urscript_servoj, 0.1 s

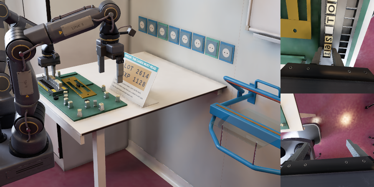R joints 27 -7 10 71 -19 109 -24, 295 -421 338, 0 0 -100, 0 -100 0, 110. L joints 6 13 -13 106 -19 56 -100, 392 364 50, 0 0 -100, -100 1 0, 28. Torso joints 510. Base. Camera -364 -1476 818, 55 73 -41, 80 -60 1
servoj([0.4682, -0.1206, 0.1697, 1.2426, -0.3306, 1.8956, -0.4238]) # right
rq_move(0) # right
servoj([0.1122, 0.2245, -0.2338, 1.8498, -0.3384, 0.9811, -1.7382]) # left
rq_move(190) # left
set_torso([0.510])
set_base([0.000, 0.000, 0.0000])

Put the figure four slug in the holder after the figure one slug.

servoj([0.0932, 0.1887, -0.2276, 1.8044, -0.3347, 1.0662, -1.7070]) # left
